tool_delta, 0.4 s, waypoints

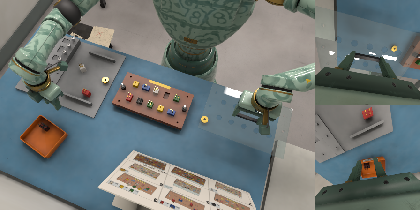R -368 744 320, -8 99 -12, 85 1 -52, 35. L 290 733 265, 0 100 0, -93 0 37, 69. Base. Camera 1671, -1 92 39, 100 1 0

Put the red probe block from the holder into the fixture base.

R602525499499515493500 L500500499500500500490 B500500500
